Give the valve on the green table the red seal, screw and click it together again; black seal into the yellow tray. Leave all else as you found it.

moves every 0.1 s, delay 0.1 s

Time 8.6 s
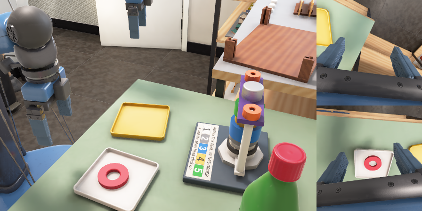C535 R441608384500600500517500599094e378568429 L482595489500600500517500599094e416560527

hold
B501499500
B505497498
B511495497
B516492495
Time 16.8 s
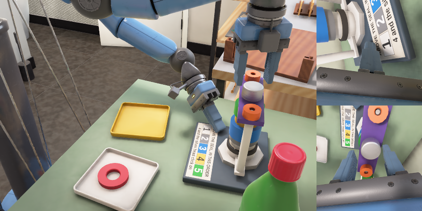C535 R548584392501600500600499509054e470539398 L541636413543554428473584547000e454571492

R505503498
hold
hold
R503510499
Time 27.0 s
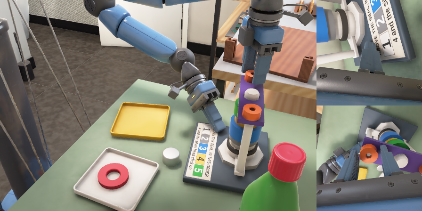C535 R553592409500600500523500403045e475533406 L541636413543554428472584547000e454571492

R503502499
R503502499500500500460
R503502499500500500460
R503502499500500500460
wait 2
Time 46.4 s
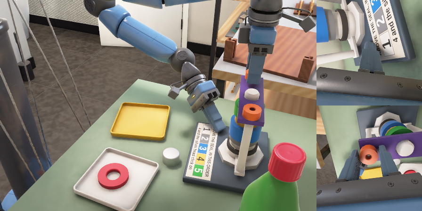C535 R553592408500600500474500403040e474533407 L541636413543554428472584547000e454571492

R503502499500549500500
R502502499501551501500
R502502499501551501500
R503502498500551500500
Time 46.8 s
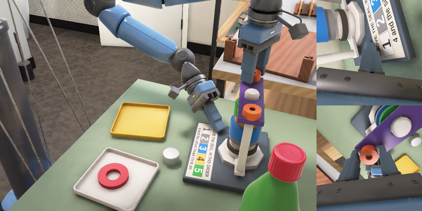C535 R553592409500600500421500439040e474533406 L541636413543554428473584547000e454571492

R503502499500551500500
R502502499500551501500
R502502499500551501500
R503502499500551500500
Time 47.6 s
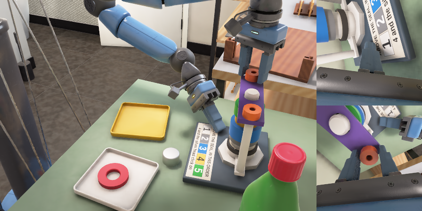C535 R554592409500600500447500585040e475532407 L541636413543554428473584547000e454571492

R502502499500551500500
R502502499501547500500
R503502499501529500500
hold
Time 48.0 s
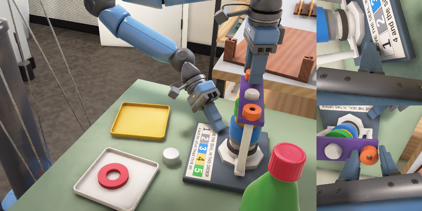C535 R553592409500600500510500599040e474533407 L541636413543554428473584547000e454571492

hold
R503502499500500501460
hold
hold
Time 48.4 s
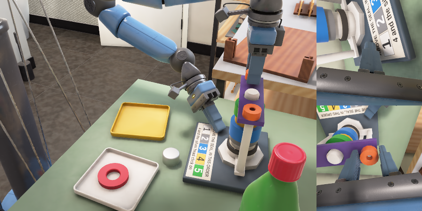C535 R554592409500600500519500598040e475532406 L541636413543554428473584547000e454571492

hold
hold
hold
R502502499500496500500
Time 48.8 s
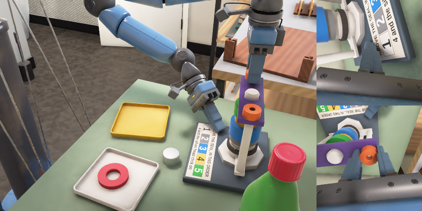C535 R554592409500600500519500598033e475532406 L541636413543554428472584547000e454571492

R502501499500478500500
R502501499500459500500
R502501499500450500500
R502501499500449500500
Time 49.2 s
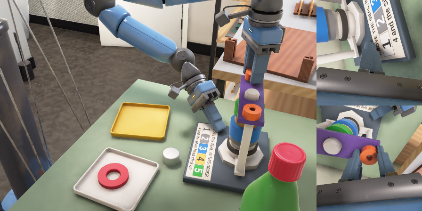C535 R554592409500600500477500597033e474533407 L541636413543554428472584547000e454571492

R502500499500449500500
R502500499500449500500
R502500499500449500500
R502500499500448500500
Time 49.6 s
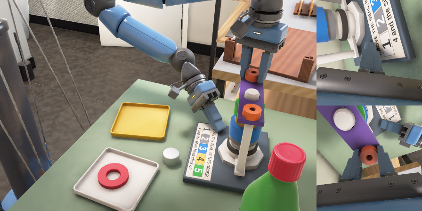C535 R554592409500600500410500544033e474533407 L541636413543554428472584547000e453571492

R502500499500448500500
R502499499500449500500
R502499499501449500500
R502499499501448500500
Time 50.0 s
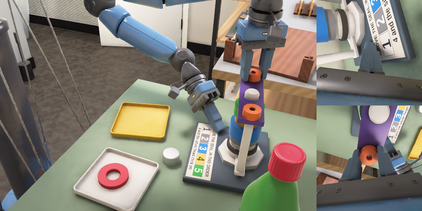C535 R554592409500600500403500477033e474533407 L541636413543554428472584547000e453571492

R502499499500448500500
R502499499500449500500
R502498499501449500500
R502498499500452500500
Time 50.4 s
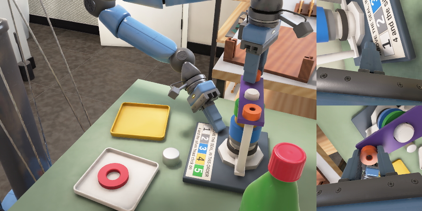C535 R554591409500600500448500415033e474533407 L541636413543554428472584547000e453571492

R502498499500470500500
hold
hold
hold
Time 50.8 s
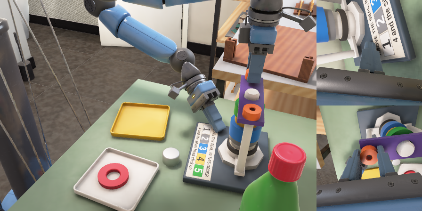C535 R554591409500600500481500402033e474533407 L541636413543554428472584547000e453571492

R502500499
R502502499500500500510
R502502499500500500507
hold
hold
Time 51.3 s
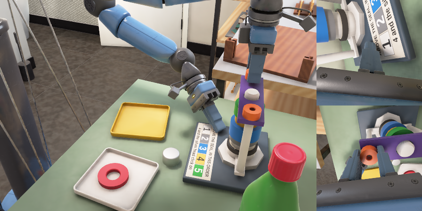C535 R554591409500600500481500402033e474533407 L541636413543554428472584547000e454571492

hold
hold
R502502499501504501500
R502502499501522501500
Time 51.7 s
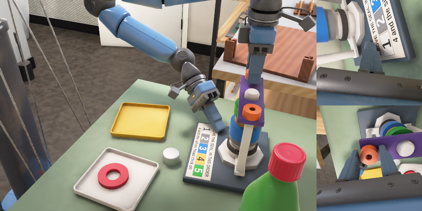C535 R553591409500600500480500402040e474533407 L541636413543554428473584547000e454571492

R503502498500541500500
R503502499500549500500
R503502499500551501500
R503502499500551501500
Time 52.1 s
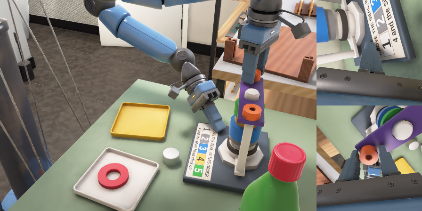C535 R553592409500600500427500431040e474533406 L541636413543554428473584547000e454571492

R503502499500551500500
R502502499500551500500
R502502499500551501500
R503502499500551501500
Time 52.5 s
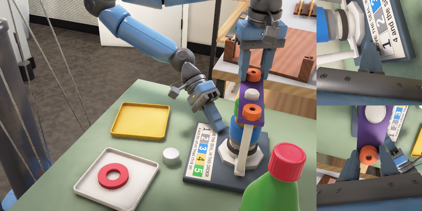C535 R553592409500600500401500513040e474533407 L541636413543554428473584547000e454571492

R503502499500551500500
R503502499500551500500
R502502499500550500500
R503501499500550500500
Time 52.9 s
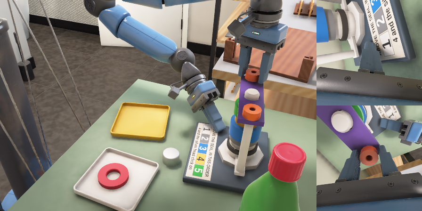C535 R553592409500600500439501579040e474533407 L541636413543554428473584547000e454571492

R503502499501551501500
R502502499501551501500
R502502498500548500500
R503502499500529500500
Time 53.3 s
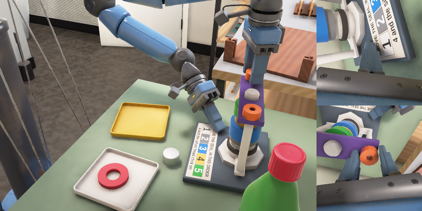C535 R553592409500600500502500600040e474533406 L541636413543554428472584547000e454571492

R503502499500510501500
hold
R503502499500500500460
hold
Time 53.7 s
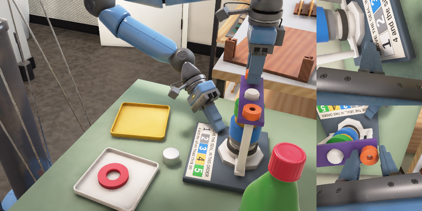C535 R554592409500600500519500598040e474533407 L541636413543554428472584547000e454571492

hold
hold
hold
hold
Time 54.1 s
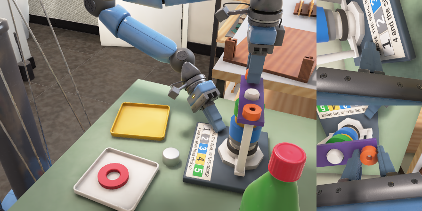C535 R554592409500600500519500598034e474533407 L541636413543554428473584547000e454571492

R502502499500496500500
R502501499500478500500
R502501499500459501500
R502501499500450501500
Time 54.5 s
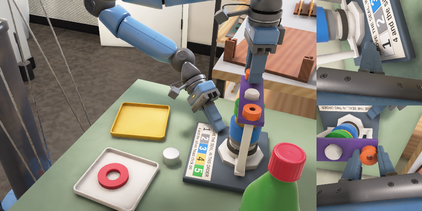C535 R554592409500600500486500599033e474533407 L541636413543554428472584547000e454571492

R502501499500449500500
R502501499500449500500
R502500499500449501500
R502500499500449501500
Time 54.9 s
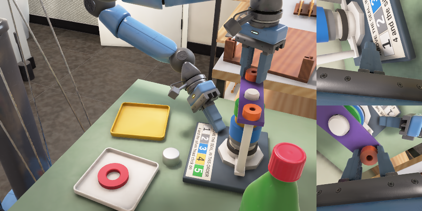C535 R554592409500600500420500560033e474533406 L541636413543554428472584547000e454571492

R502500499500449500500
R502500499500449500500
R502500499500449500500
R502499499500449500500
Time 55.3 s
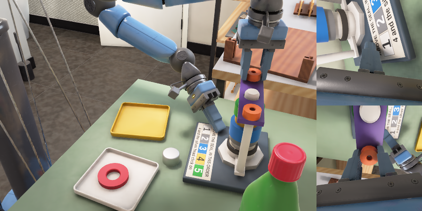C535 R554592409500600500401500486033e474533406 L541636413543554428472584547000e453571492

R502499499500449500500
R502499499500449500500
R502499499500449500500
R502499499500449500500
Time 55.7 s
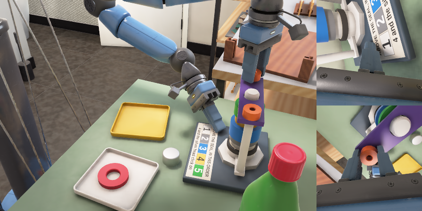C535 R554591409500600500440500420033e474533406 L541636413543554428472584547000e453571492

R502498499500453500500
R501498499500471500500
R501498499500490500500
hold
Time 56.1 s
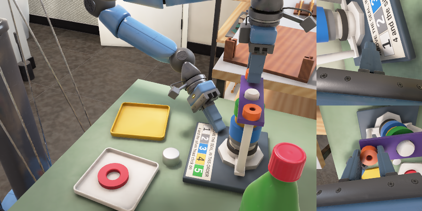C535 R554591409500600500481500402033e474533407 L541636413543554428472584547000e453571492

hold
R501501499
R501502499500500500510
R501503499500500500507
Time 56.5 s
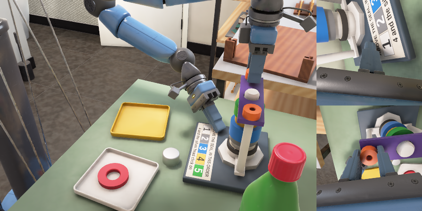C535 R554591409500600500482500402033e474533406 L541636413543554428473584547000e453571492

hold
hold
hold
hold
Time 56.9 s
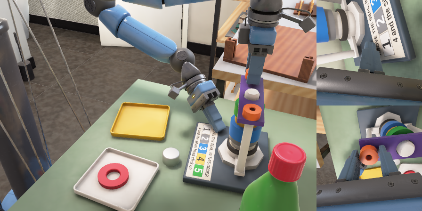C535 R553592409500600500482500402040e474533406 L541636413543554428473584547000e454571492

R503502499500504500500
R503502499500522500500 L499512500
R503502499500541501500
R503502499500550501500
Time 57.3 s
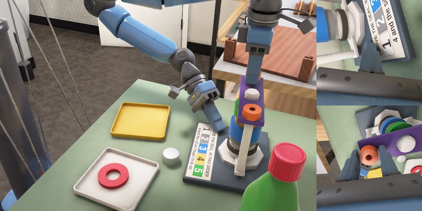C535 R553592409500600500451500413040e474533407 L541636413543554428473584547000e454571492

R503501499500551500500
R502501499500551500500
R502502499500551500500
R502502499500551500500
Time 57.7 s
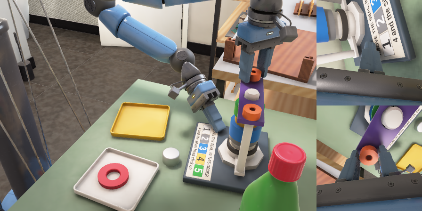C535 R554592409500600500404500474040e474533407 L541636413543554428473584547000e454571492

R502502499500551501500
R503502499501551501500
R503501499500551500500
R502501499500551500500
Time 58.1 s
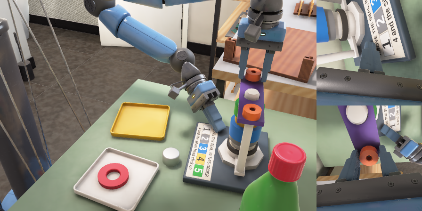C535 R554592409500600500413500550040e474533407 L541636413543554428473584547000e454571492

R502502499500551500500
R503502498500551501500
R503502499500551501500
R503502499500550500500
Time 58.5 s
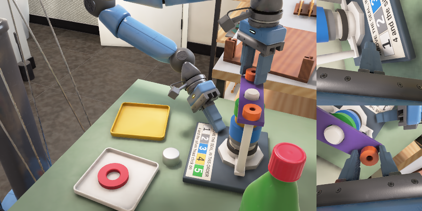C535 R554592409500600500474500597040e475532407 L541636413543554428473584547000e454571492

R502502499500547500500
R502501499500529500500
R502502499501510500500
hold
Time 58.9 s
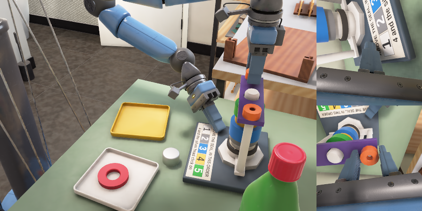C535 R554592409500600500518500598040e474533407 L541636413543554428473584547000e454571492

R503502499500500500460
hold
hold
hold
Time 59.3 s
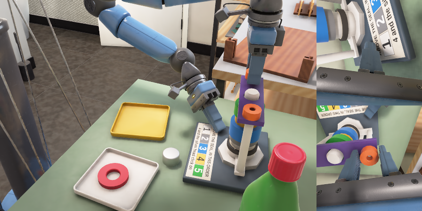C535 R554592409500600500519500598038e474533407 L541636413543554428473584547000e454571492

hold
hold
R502501499500496501500
R502501499500478501500
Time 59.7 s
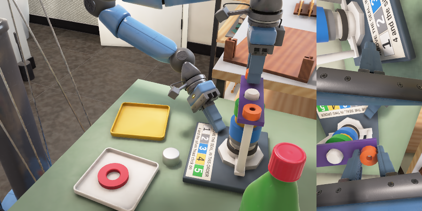C535 R554592409500600500518500598033e474533407 L541636413543554428473584547000e454571492

R502501499500459500500
R502501499500451500500
R502501499500449501500
R502501499500449501500
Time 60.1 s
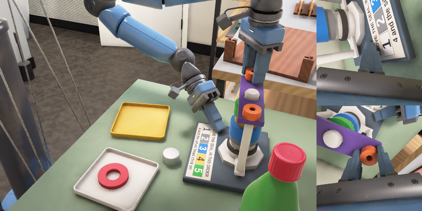C535 R554592409500600500449500586033e474533407 L541636413543554428473584547000e454571492

R502501499500449500500
R502501499500449500500
R502501499500449500500
R502501499500449500500
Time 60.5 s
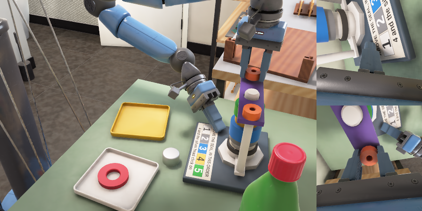C535 R553591409500600500403500525033e474533407 L541636413543554428473584547000e454571492

R503501499500449500500
R503502499500449501500
R502501499500449501500
R502501499500449500500
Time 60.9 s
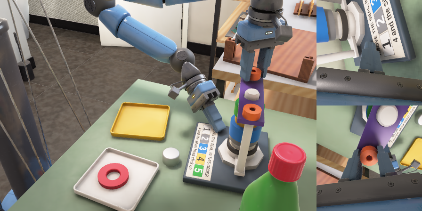C535 R553591409500600500414500449033e475533407 L541636413543554428473584547000e454571492

R503501499500449500500
R503501499501449500500
R502501499501453500500
R502502499500471500500
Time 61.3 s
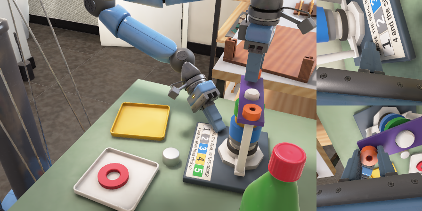C535 R553591409500600500473500404033e474533406 L541636413543554428473584547000e454571492

hold
hold
hold
R503492499
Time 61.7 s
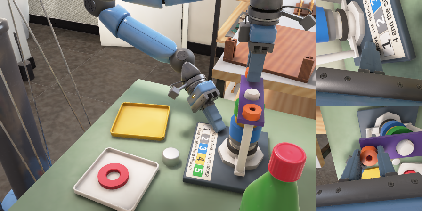C535 R553591409500600500481500402033e474533407 L541636413543554428473584547000e454571492

R502483499
R496479503500506501500
R489481507500513501500
R479492506500516500500
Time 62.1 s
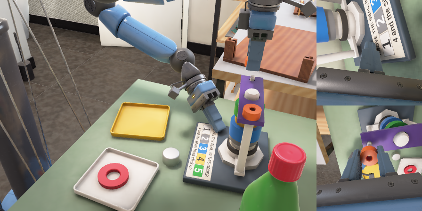C535 R551582410500600500471500404033e472536407 L541636413543554428473584547000e454571492

R471505502500517500500
R469515498501517501500
R471519495501517500500
R472522494500518500500
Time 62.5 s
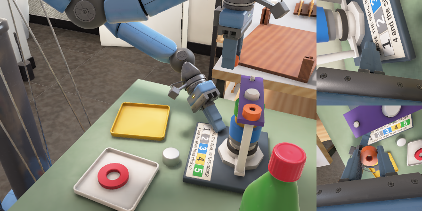C535 R538585411501600500450501413033e464547408 L541636413543554428473584547000e454571492

R473524494500518500500
R475525494500517501500
R475526494500517502500
R475526494500517502500
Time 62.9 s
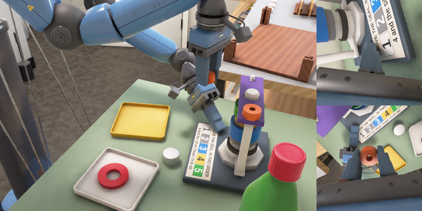C535 R526595408501600500429501430033e451559406 L541636413543554428473584547000e454571492

R476526493501517501500
R476527493501517501500
R477527493500517501500
R478527493500518501500
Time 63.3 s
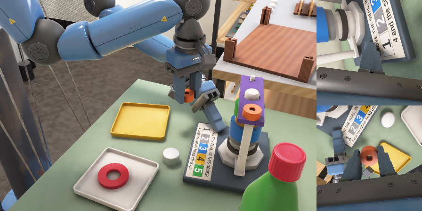C535 R512607405500600500411500454033e435568405 L541636413543554428473584547000e454571492

R477528493500518501500
R478529493500517500500
R479528493500517500500
R479528493500517500500
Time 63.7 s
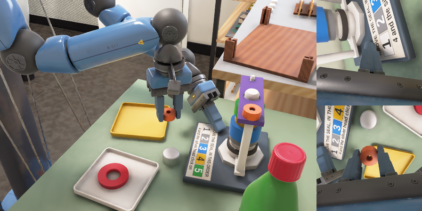C535 R503618403500600500403500477033e426572404 L541636413543554428473584547000e454571492

R479529493500517500500
R480531493500517501500
R482531493500517501500
R487528494500515500500
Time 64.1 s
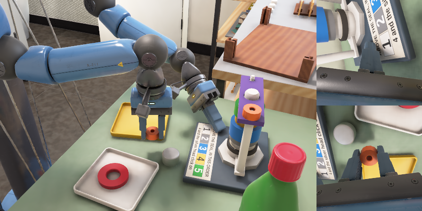C535 R492632400500600500400500507033e413575404 L541636413543554428473584547000e454571492

R491525496500512500500
R496520498500507500500
R500515499500502500515
R502509499
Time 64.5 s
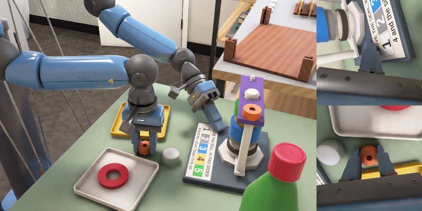C535 R489641399500600500402500519033e410576404 L541636413543554428473584547000e454571492

hold
hold
hold
hold
